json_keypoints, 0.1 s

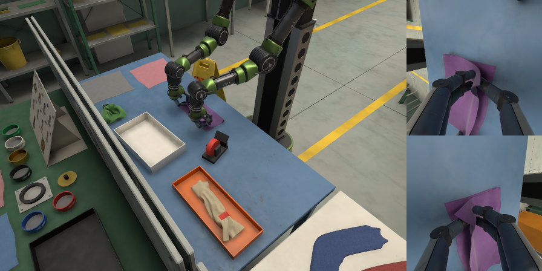R 552 -99 30, -50 3 -87, -86 5 50, 0, tips 0 -7 146, 12 5 147, -12 5 147. L 564 106 30, -50 -3 -87, 86 4 -50, 0, tips 0 7 146, 12 -6 147, -12 -7 147. Base. Camera 1140 888 944, -40 -57 -72, -80 60 -3
{"right": {"points": [611.8, -102.4, 133.9, 560.5, -99.8, 25.0, 543.3, -98.9, 35.0], "thumb": [0.0, -7.4, 146.0], "index": [11.5, 5.3, 146.5], "middle": [-11.5, 5.3, 147.0]}, "left": {"points": [624.3, 109.4, 133.7, 573.0, 106.4, 24.8, 555.7, 105.6, 34.8], "thumb": [0.0, 7.4, 145.9], "index": [11.5, -5.9, 146.7], "middle": [-11.5, -6.6, 146.7]}, "base": [0.0, 0.0, 0.000]}

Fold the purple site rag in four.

{"right": {"points": [612.3, -102.1, 136.0, 562.6, -99.6, 26.2, 542.0, -98.5, 38.1], "thumb": [0.0, -14.0, 145.4], "index": [11.5, 13.1, 146.5], "middle": [-11.5, 13.0, 146.4]}, "left": {"points": [624.4, 109.0, 135.2, 574.8, 106.1, 25.3, 554.0, 105.2, 37.4], "thumb": [0.0, 14.0, 145.3], "index": [11.5, -13.0, 146.1], "middle": [-11.5, -13.3, 146.2]}, "base": [0.1, 0.0, 0.000]}
